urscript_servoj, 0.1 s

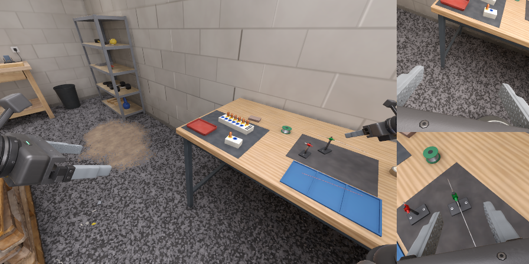R joints 58 94 -45 51 -62 15 -120, 414 -870 968, 69 -14 -71, -15 -99 5, 60. L joints 109 43 -71 134 -65 -2 -45, 472 95 1102, 45 -62 -64, -82 -57 -2, 110. Torso joints 629. Base. Camera 133 -33 1345, 78 -31 -54, -37 -93 0
servoj([1.0088, 1.6340, -0.7834, 0.8987, -1.0833, 0.2660, -2.0960]) # right
rq_move(116) # right
servoj([1.9080, 0.7535, -1.2404, 2.3406, -1.1371, -0.0338, -0.7909]) # left
rq_move(0) # left
set_torso([0.629])
set_base([0.000, 0.000, 0.0000])

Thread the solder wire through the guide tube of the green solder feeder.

servoj([1.0682, 1.6613, -0.7632, 0.8990, -1.1638, 0.2422, -2.1339]) # right
rq_move(93) # right
servoj([1.9092, 0.7524, -1.2403, 2.3388, -1.1377, -0.0324, -0.7910]) # left
set_base([0.000, 0.000, -0.0002])
